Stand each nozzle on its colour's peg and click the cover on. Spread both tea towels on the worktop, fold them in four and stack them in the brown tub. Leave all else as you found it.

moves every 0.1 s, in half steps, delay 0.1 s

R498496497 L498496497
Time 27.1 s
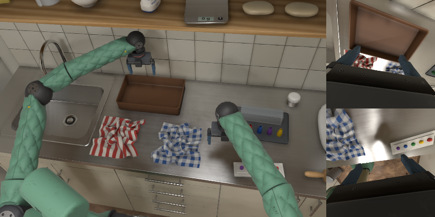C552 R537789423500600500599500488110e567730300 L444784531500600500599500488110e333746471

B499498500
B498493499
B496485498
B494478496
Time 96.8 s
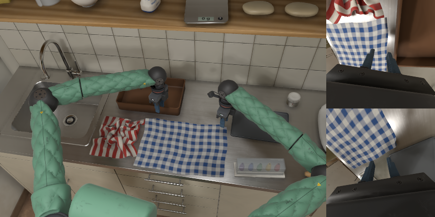C552 R542806459496600491552510585035e623765365 L469806487495599490552511585035e353734449

R486498448501538497500 L578500481503538497500e583512520
R486498448501538497500e512500479 L580500481503538497500e584510517
R486498448501538497503e513498476 L582498480501540497503e590508515
R488498447501540497500 L584498481501540497500
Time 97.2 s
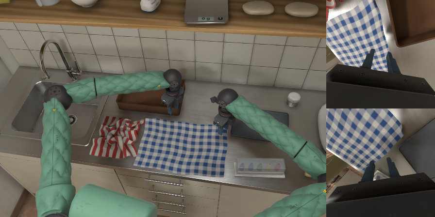C552 R539806448496600493573507568037e626765359 L486806484495600493573509568035e368734452

R488498447502540499500 L583498482501538497500
R488498447500538500500 L578500481503538497500
R487498445499538498500 L580500481503538497500
R487498445501538497500 L583498482501538497500
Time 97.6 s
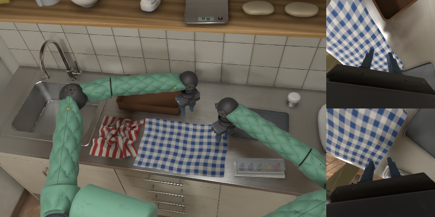C552 R537807436495600496591506542038e629765352 L506807480495600496590507542038e383736454

R488498447501538497500 L583498482501538496500
R489498449501538497503 L580500481501538496503
R486498448501538497500 L580500481503538497500
R486498448501538497500e509496476 L581498482503538497500e592512491
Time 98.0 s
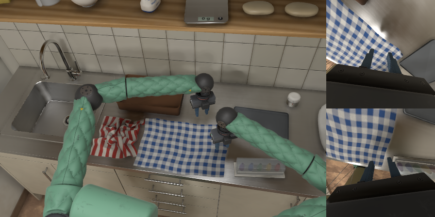C552 R536807427496600498598504519041e632765346 L521807477496600497598505519040e399738454

R488498447501538497500 L583498482503540497500
R490498448501538497500 L578498481501538497500
R489498451501536497500 L574498481501534497500
R490498459502530499500 L561498485501528497500
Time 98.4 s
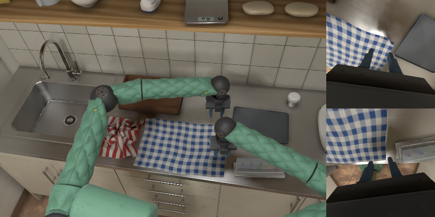C552 R534807417498600500600502492041e634764341 L538807474497600499600503493041e415739451

R491498474500518500500 L539498491501520497500
R492498484500510500500 L521498495501512497500
L506496498
hold
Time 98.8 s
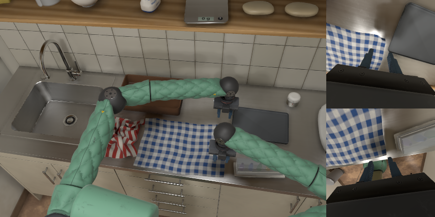C552 R533807413498600501598502483041e635764339 L544807473498600500598502483041e420740450

hold
hold
R500522494 L499522496500498500500
R499550492 L499550496500496500500
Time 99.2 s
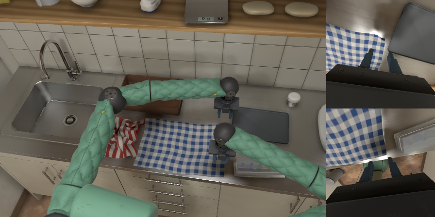C552 R533809413498600501598502483041e635764338 L544809472498600500599502483041e420741450

R501566491498502501500 L499566496500494500500
R500564494 L501564497502494499500
R501560491 L499562496502494499500
R498562488e499522492 L498562494500494500500
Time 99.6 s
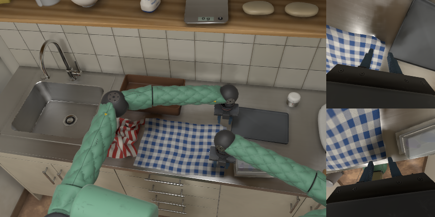C552 R534823411498600500598502482041e635770336 L545823472498600501599502487041e421748451

R500562489e499520492 L498562494500494500500
R499558492e498522494 L501556496500494500500
R500542494e499514496 L499542498
R499522496500500500491e498508501 L497522499500498500491
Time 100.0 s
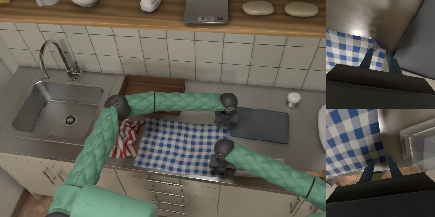C552 R534835410498600500598502482041e635773334 L545835472497600500600503491041e423755450

R497506499e500508500 L496506499
R497504499501500502480 L496504499500500500486
L497504499501500502500
R500504500501500502490 L499504498501500502490
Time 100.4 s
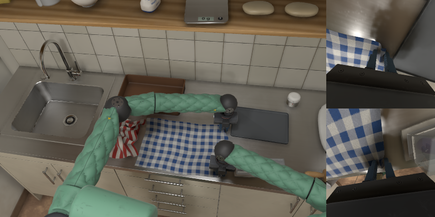C552 R534835410496600500598504482021e635773333 L544835472497600501600504492021e424755450

R500504500501500502490 L499504498501500504490
R499504498501500502494 L499504498499500504494
R499504498501500502494 L499504498499500503494
R499504498500500500494 L499504498500500500494
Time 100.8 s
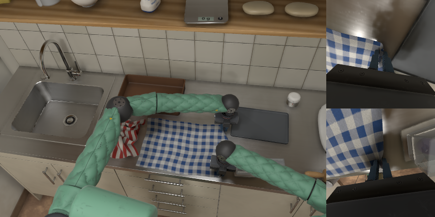C552 R534835410494600501598506482006e636773332 L545835472494600501599506492010e425755450

L497504499500500500495
hold
hold
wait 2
R484478501499500496500 L483478500501504496500
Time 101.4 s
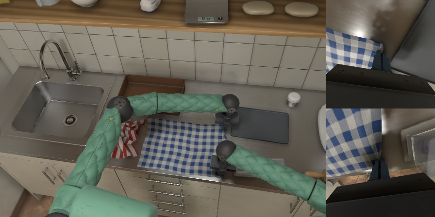C552 R534835410494600501598506482004e636773332 L545835472494600501599506492003e425755450

R466450506498500494500 L465450504500508494500
R446422510499498492500 L448420510499512492500
R438408509499498490500e473476586 L438408509499512490500e434460512
R426410511 L426410511
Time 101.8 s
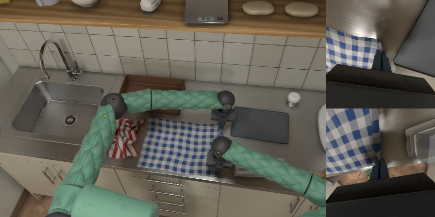C552 R526822412499600500599501483003e632770345 L536822474499600501599501484003e412747453

R415422513 L415420513499502496500
R410432515499500498500 L412428516
R409432519 L411432518
R409438519e438478602 L410436516
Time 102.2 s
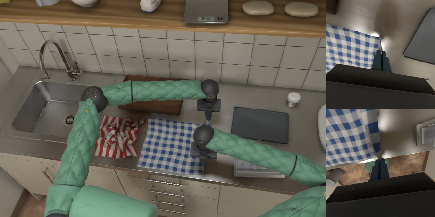C552 R510809415501600500599499483003e622766367 L521809476501600501599499483003e394739454

R406444516e436476596 L406444516
R405462514499500498500 L406460516499500498500
R406480516 L406480516
R409506517499500496500 L409508517499500496500
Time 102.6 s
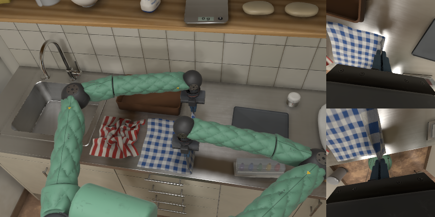C552 R489800419502600499599498483003e607762387 L500799480502600500599498483003e375735453

R410522516500500494500 L411524518498500494500
R410542516500500494500 L409542517498500494500
R410554516500500494500 L410552516498500494500
R410562515501500496500e414534564 L410560515498500494500e421542485
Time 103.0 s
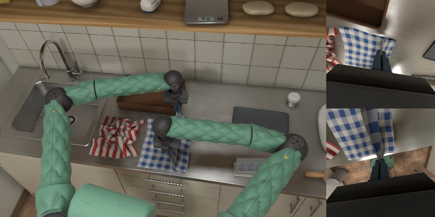C552 R471807423506600498598493483003e590766403 L481807484506600499598494484003e356741451

R412562514501500496500e417530559 L412560516500500494500
R422560512500500494500e418536550 L420558513500500494500
R434554510500500494500e429534540 L434554510500500494500
R444552509498500494500 L446552508498500494500
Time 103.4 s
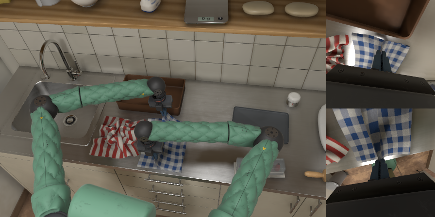C552 R456819426511599498598489483003e572771414 L466818487510599499598490483003e340748447

R454552508499500496500 L454550508498500494500
R456548507501500496500 L458548506500500494500
R460546506501500496529 L458546506500500494529
R473528501501500496500 L473530503
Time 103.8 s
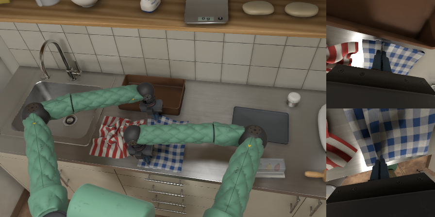C552 R444831428515599497597485483003e561777419 L455831489515599498597485484009e331755443

R491508499
L503496497
hold
R501498497
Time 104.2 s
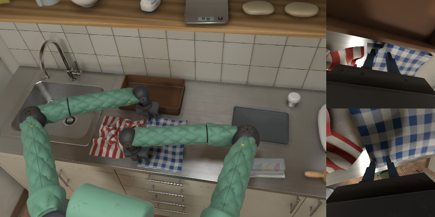C552 R443832428516599497597484483032e560778420 L453832490516599498597484484032e330756443

hold
hold
hold
hold
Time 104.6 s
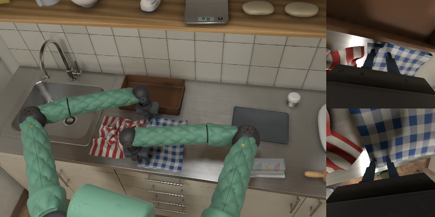C552 R443833428516599497597484483032e559778420 L453832490516599498597484484032e330756443

hold
hold
L503496497
R503498497 L505498496
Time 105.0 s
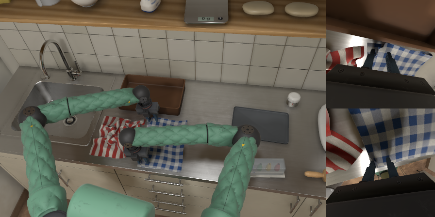C552 R443832428516599497597484483032e559778420 L453832490516599498597484484032e330756443

R505498496 L508498497
hold
hold
hold
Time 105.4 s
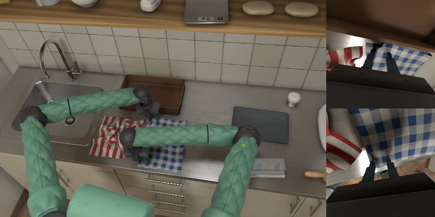C552 R444833428516599497597484483032e560778419 L454832490516599498597484484032e331756443

R497466499e496472506 L495466498
R494436500500498500500e494426513 L490436497
R493420498501494502500e498412511 L488418491500496500500
R501430496499490503503 L487430481499490503503
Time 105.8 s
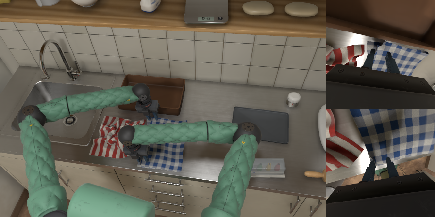C552 R443823428516599498598484485032e559765421 L453823489516599498598484485032e328752442

R515454495498478501500 L489454468499478503500e494480496
R528476495498468501500 L494476458499468503500
R533492493499462503500 L495492449499462503500
R537498491499462503500 L494498445499462503500
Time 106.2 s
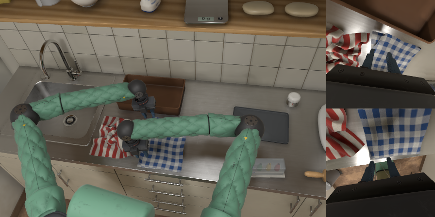C552 R446817428515599499599485501035e564761419 L451816483515599500599485501035e324747440

R535500490499462503500 L491498444499462503500
R535500492499462503503 L489498444497462503503
R535500490499460503500 L491498444497462503500
R537500491497460503500 L493500443497462503500e495494498
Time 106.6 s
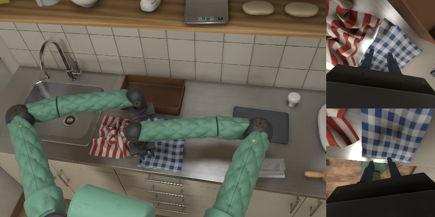C552 R454817426513599502594487532038e572761415 L448817471512599502594488531038e321747438

R535498492497462503500 L493498443499460503500
R535498492499462503500 L493498443499460503500
R535500490499462503500 L493500443499462503500
R535500490499460503503 L491500444499462503503
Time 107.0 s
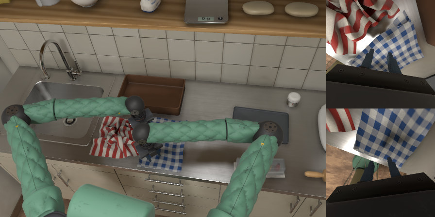C552 R460817425510599504584490554038e580762410 L447817461510599504584489554038e318745436

R535498492499462503500 L491500444497462503500
R535498492499462503505e543496470 L493500443497462503505
R537498491499462503500 L493498443497462503500
R537500489499460503500 L493498443499462503500e503494501
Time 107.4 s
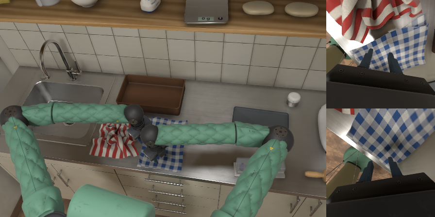C552 R467818424507600505566492575043e589760404 L445818450507600505566492575043e317744435

R535500490499462503500 L492498446499462503500
R535500490499462503500 L491498444499462503500
R535498492499462503500 L490500442497462503500
R535498490499462503503 L493500443497462503503
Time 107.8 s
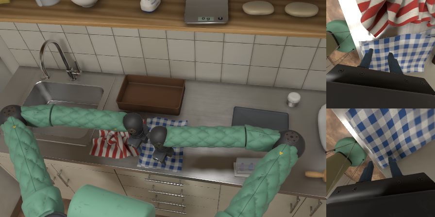C552 R474818422503600505543494590043e597761397 L443818439504600506544493590043e317743435

R533498491498464501500 L495498449499464503500
R526500491498470501500 L495498455499470503500
R518500496498480501500 L496498470498480501500
R509498497501490502500 L498498482498490501500
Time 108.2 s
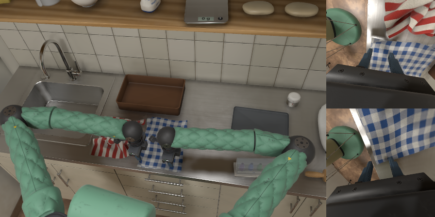C552 R480818421501600505521495598046e602761392 L442818429501600505522495598046e318744436

R504498499500496500500 L499498492500496500500
R501498497
R499498498500500500500
hold
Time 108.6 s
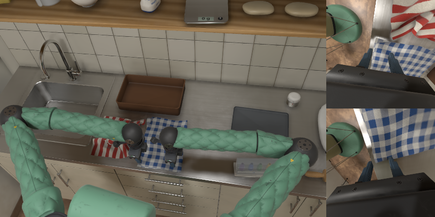C552 R481818421501600505518495598046e603761391 L442818428501600505519495598046e318744436

hold
hold
L499498498
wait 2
R499496496
hold
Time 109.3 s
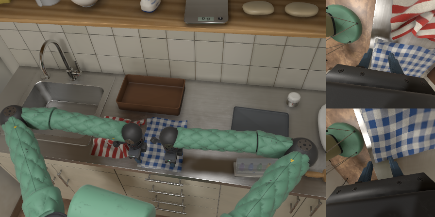C552 R481818421501600505518495598046e603761391 L441818428501600505519495598046e317744435

R499498498
R503516497 L499514496e503506503
R506544492500504500500 L501544496e505522507
R507566489500506500500 L501568496e510540509
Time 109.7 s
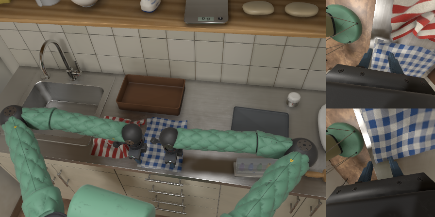C552 R481822420501600505519495598046e603763391 L441822428501600505519495598046e318745436

R509576488500506500500 L502576495e512546511
R507562491 L502560495
R504536494 L501536496
R501512496502500499488 L499514498502500499488
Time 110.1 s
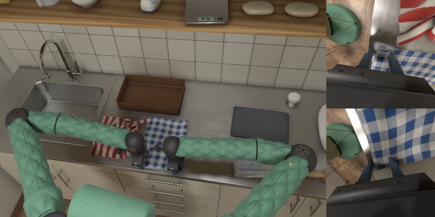C552 R483835419501600504521496598046e604771389 L442835427501600505519495598046e319752437

R499504498504500499500 L499504498504500499500
R499504498506500498476 L499504498506500498475
R500504500506500498500
R501504504508500499490 L501504502506500500490
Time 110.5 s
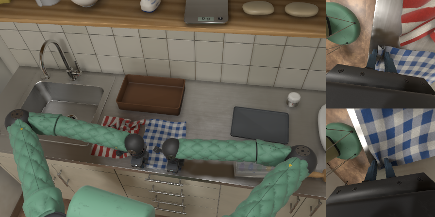C552 R482835419502600507521492597013e604771389 L441835427502600507519492598013e319753437

R501504502510500499490 L501504502508500499490
R500504500508500499494 L500504500508500499494
R500504500504500499494 L500504500504500499494
L500504500502500499495
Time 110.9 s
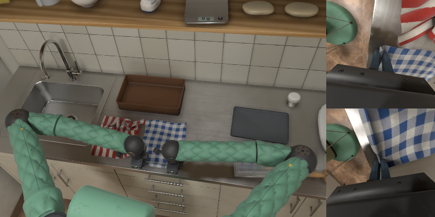C552 R482835419502599512521488597006e604771389 L442835427502599512519488597010e319752437

L500504500502500499495
hold
R501504497500500500490
hold
hold
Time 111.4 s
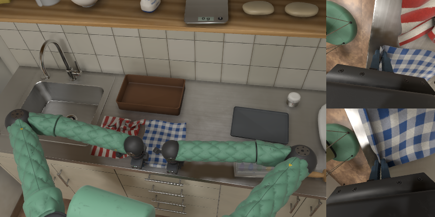C552 R482835419502599512521488597005e604771389 L442835427502599512519488597008e319753437

hold
hold
hold
R503480514492498501500 L501480515492500501500
R507454532484498503500 L503454533484500503500
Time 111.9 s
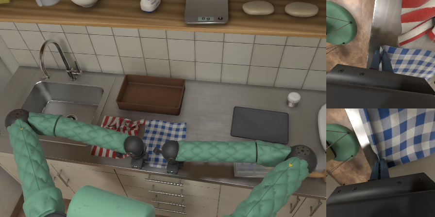C552 R483834420502599510521490597003e604770389 L442834428502599510519490598008e319752437

R510430552482496504500e496458508 L507430551482500504500
R512420564486496503500 L511420562486500503500
R511420574490498501500 L513420574492500501500e514464504
R512426583 L512426583496500501500e515466505
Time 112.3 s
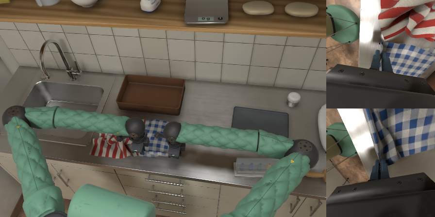C552 R485819433500600499519501598003e603761391 L443819441500600500519500598007e319744437

R515444586498498501500 L513444585498498501500e522478509
R516464588498498501500 L513462586498498501500e525490512
R515494586496498501500 L513494585496498501500e534506518
R515520586494500500500 L513520585494500502500
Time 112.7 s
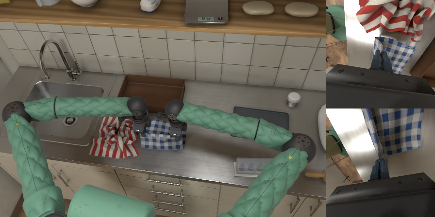C552 R488813454499600496518504598003e600758395 L446813461499600496518504598007e323741438

R515542586492500501500 L513544585492500503500
R514556584492500501500e462534532 L512556583492500503500
R514560576492500501500e464536530 L512558576492500501500
R510556566492500503500e462532530 L510554566492500501500
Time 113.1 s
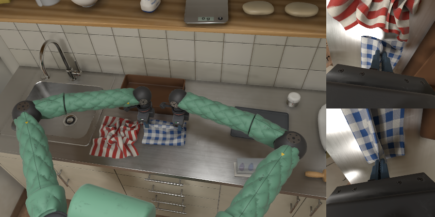C552 R490822469498599490518510598003e593763400 L448822477498599490518510598007e330747443

R508552554492500503500 L510550554492500501500
R509544544492500501529 L508544542492500503525
R505526526 L505526526
R503510508
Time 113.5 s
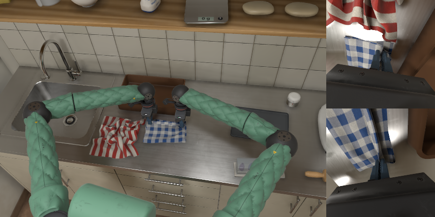C552 R492831479497599484518516597014e588767404 L450832486497599484518516597029e337752446

hold
hold
hold
hold
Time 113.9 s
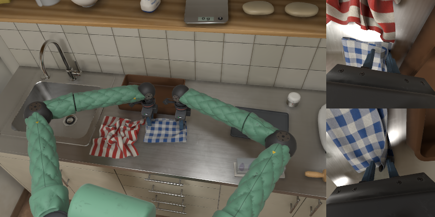C552 R492832479498599485518516597032e588767404 L450831486497599485518515597032e337752446

hold
hold
hold
R501470502 L501472502
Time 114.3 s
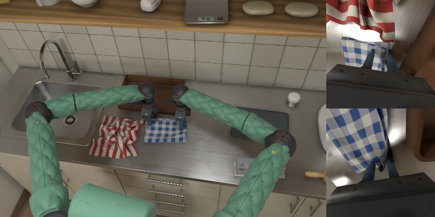C552 R492832479498599484518516597032e588767404 L450831486497599485518516597032e337752446

R502444506 L502444506
R501426502 L503426503e514470504
R499430490502500499508e494474506 L500430489502500499507
R494450466510500499500e512478492 L498450465510500499500
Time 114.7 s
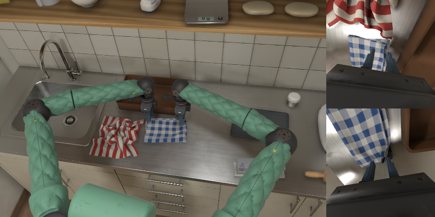C552 R492818479498599486518514597032e589762404 L450818486498599486518514597034e336746445

R490472440518500498515e528488477 L493474439518500496515
R487496420522500497500e534504471 L491496420520500497500
R483500415522500497506e527504476 L494500415522500497505
R487506420520500497500 L493506420520500495500
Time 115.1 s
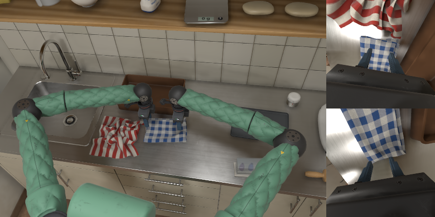C552 R488817463500600502518498598053e596759398 L449817470500600502518498598052e328742441

R488504434516500497500 L496504434516500497500
R493502456510500499500 L496500457510500499500
R495502472506500500500 L500502475506500500500
L498500488502500499500
